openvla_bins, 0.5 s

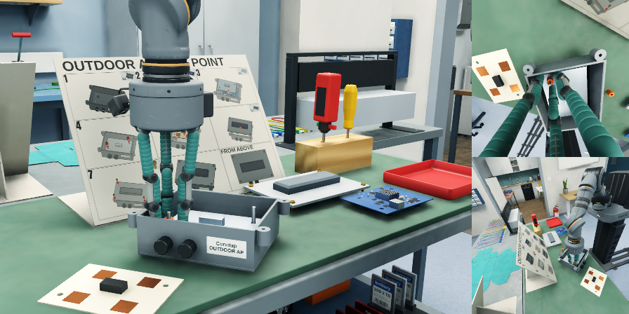R -97 90 713, -2 97 24, -22 -24 95, 27. Camera 314, 1 -97 -24

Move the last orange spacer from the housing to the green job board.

128 128 128 128 128 128 15
